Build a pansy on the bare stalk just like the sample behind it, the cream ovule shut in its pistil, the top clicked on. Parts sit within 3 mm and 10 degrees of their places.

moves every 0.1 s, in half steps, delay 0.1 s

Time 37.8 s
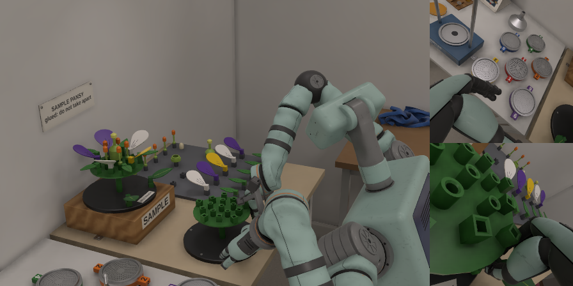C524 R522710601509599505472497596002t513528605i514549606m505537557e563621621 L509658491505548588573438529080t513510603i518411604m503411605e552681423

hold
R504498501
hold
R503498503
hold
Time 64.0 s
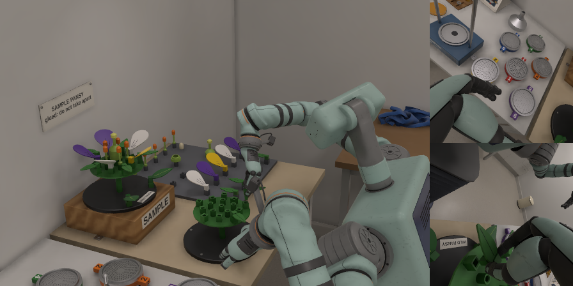C524 R517689598470595493519499402003t513528604i513550605m506537558e580660665 L509658491505548588573438529080t513510603i518411604m503411605e552681423

R501516503
R502518501
R502518501
R502516501
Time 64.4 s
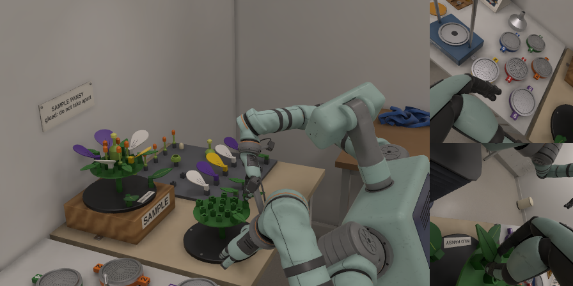C524 R517693598470595493520499402003t513528604i513550605m506537558e580663666 L509658491505548588573438529080t513510603i518411604m503411605e552681423

hold
R504500501
hold
R503498499
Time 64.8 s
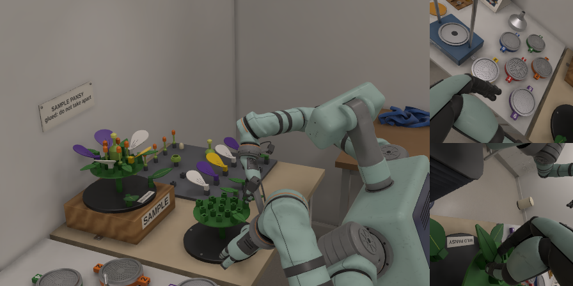C524 R517695598470595493520499402002t513528604i513550605m506537558e581664666 L509658491505548588573438529080t513510603i518411604m503411605e552681423

Rt501503500i501496499
Rt500501500i500499500
Rt500499500i500501500
Ri500502500
Rt500498500i500502500
Rt500498500i499503500
Rt500495500i499505500m500500501
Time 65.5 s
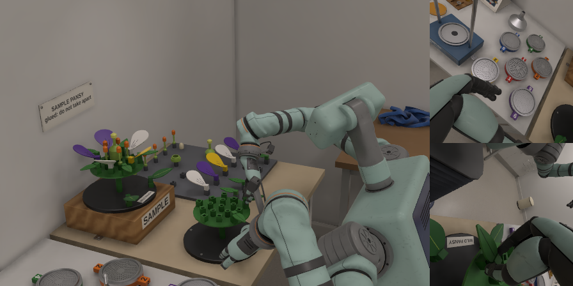C524 R517695598470595493520499402006t513526604i513552606m506537558e581664666 L509658491505548588573438529080t513510603i518411604m503411605e552681423

Rm500500502
Ri500503500
Rm500500502
hold
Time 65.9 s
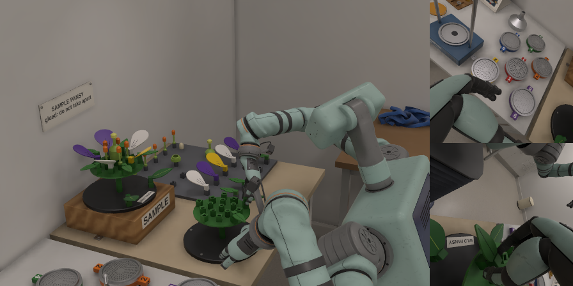C524 R517695598470595493520499402012t513522604i513557606m506537560e581664666 L509658491505548588573438529080t513510603i518411604m503411605e552681423

Rm499500502
R502494501
R502476501m500500502
R501458504500504500500m500500501
R492452527500522500500
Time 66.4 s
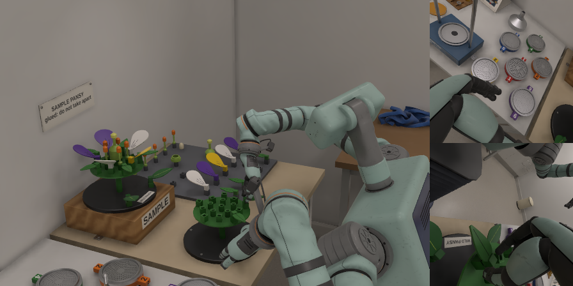C524 R516690599470595493519499402012t513522604i513557606m505536562e581661666 L509658491505548588573438529080t513510603i518411604m503411605e552681423

R484452551500542500500
R480464567501558498500e542470513
R478478577501568498500e546470513
R480486580501570498500e545478512
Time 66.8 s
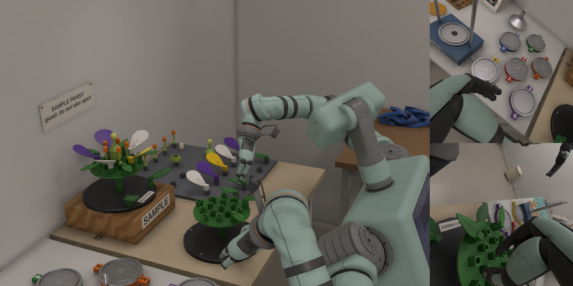C524 R512683613471595506477499403013t513522604i513557606m505536562e590655668 L509658491505548588573438529080t513510603i518411604m503411605e552681423

R482492581499570497500e540478508
R485494577499570497500e535480504
R489494577500572500500
R493496578500572500500
